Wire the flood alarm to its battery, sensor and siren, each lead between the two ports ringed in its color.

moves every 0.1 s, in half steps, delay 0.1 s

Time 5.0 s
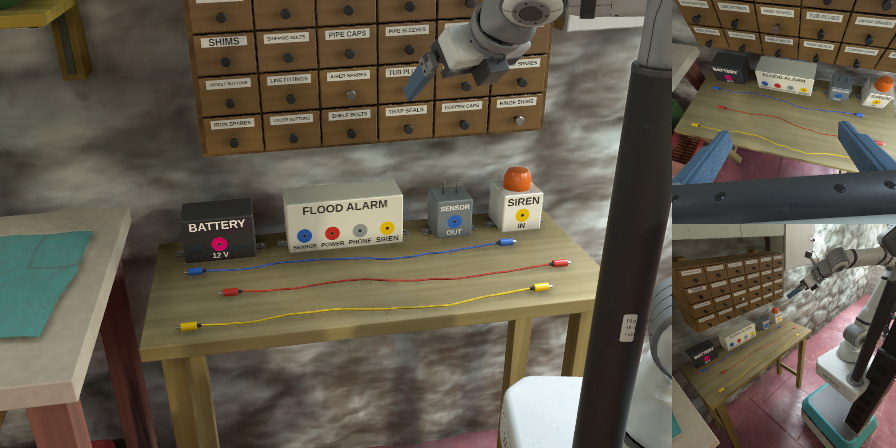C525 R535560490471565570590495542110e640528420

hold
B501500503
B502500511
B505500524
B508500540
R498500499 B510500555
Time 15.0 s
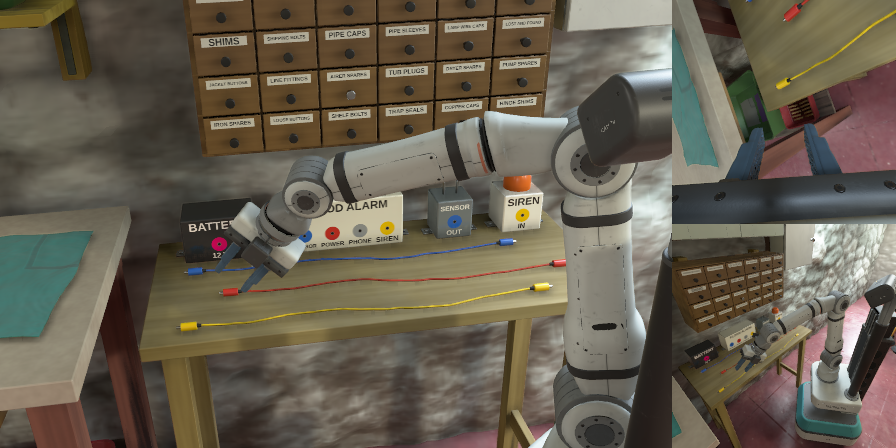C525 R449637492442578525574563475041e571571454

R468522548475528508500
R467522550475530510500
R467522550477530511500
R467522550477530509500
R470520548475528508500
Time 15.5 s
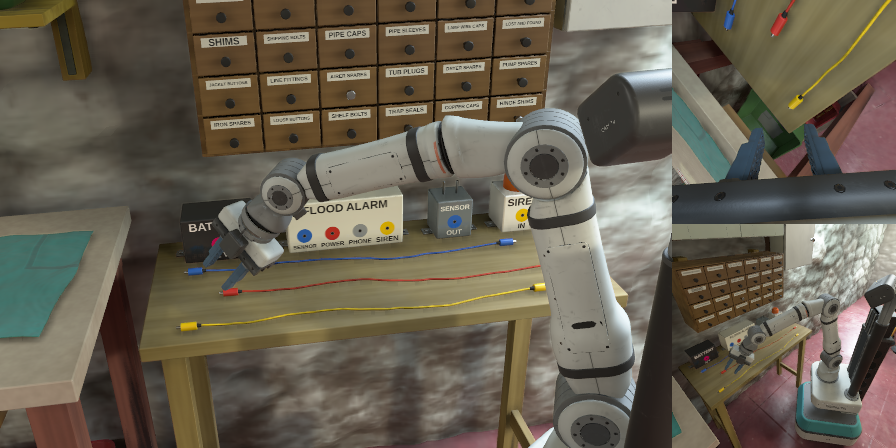C525 R441642503442578524559560447041e559574460

R471520551475528510500
R471520551477530511500
R469520550477530509500
R471520551477530509500
R473520553477530511500
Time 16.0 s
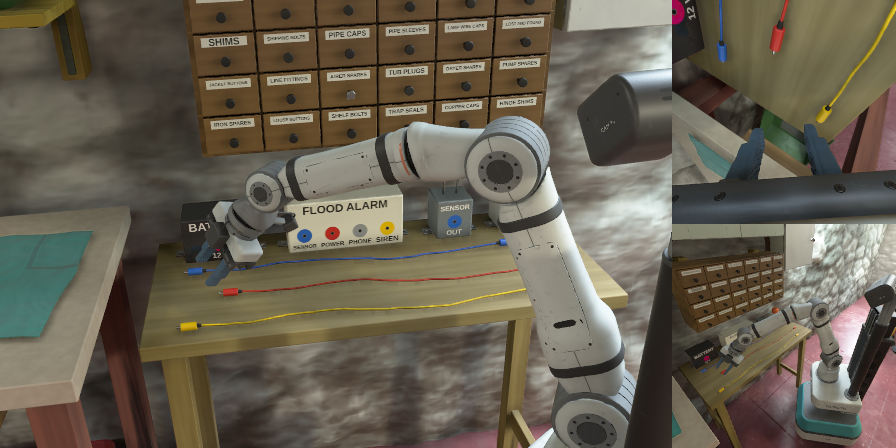C525 R433648516442578522537550422041e549579467

R474518553477530511500
R474518553477530511500
R476518554477530511500
R476518554477530511500
R478516554477530509500
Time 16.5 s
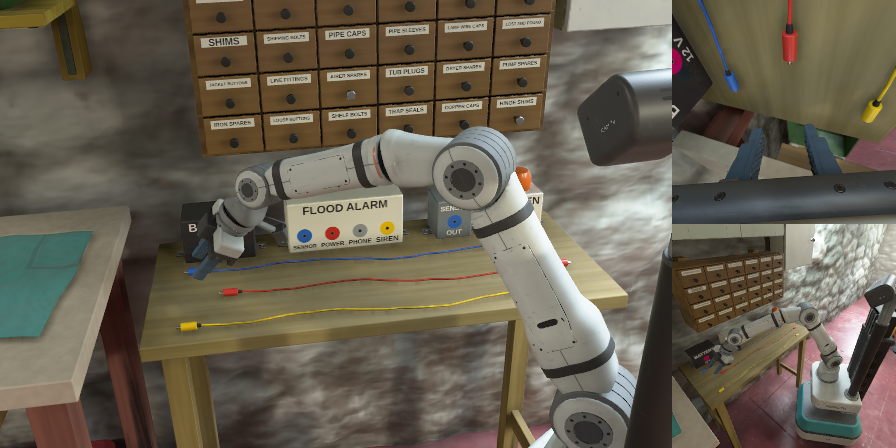C525 R427653530440577522509533406041e540586475

R480516555477530509500
R480516555477530511500
R482516557479530511500
R484516556479530509500
R488514550479528509500
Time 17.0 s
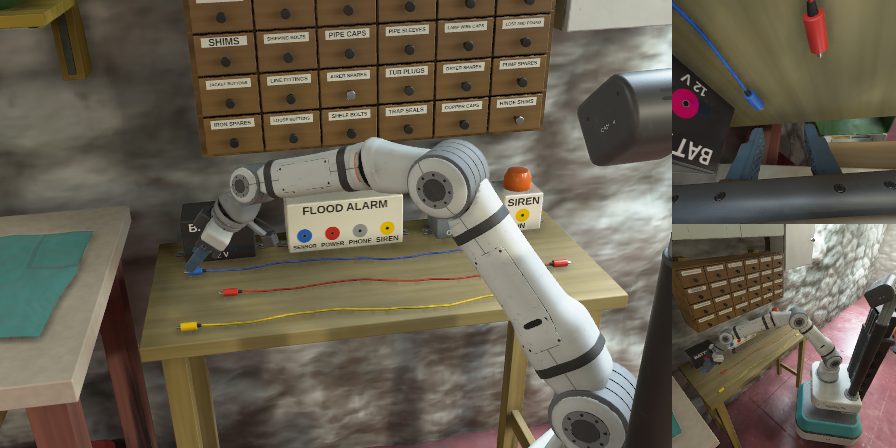C525 R422657545440577522481513403041e533593484

R491510543482524508500
R494506532488518505500
R497504522493512504500
hold
hold
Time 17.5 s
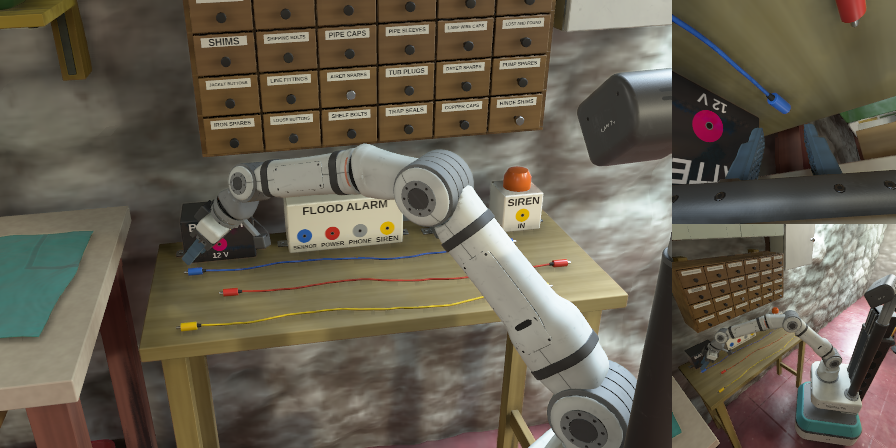C525 R420660554439576523464499407041e531597488

R500498500
hold
R500500500
R498510500
R498520501
R497534503
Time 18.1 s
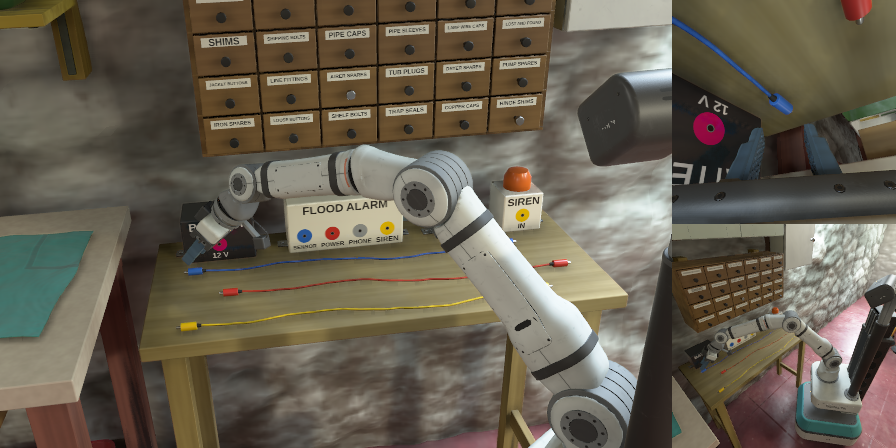C525 R420661554439576523464500407041e530598489

R498540501502502500500
R498534501
R500522500
R502512500
R500508498
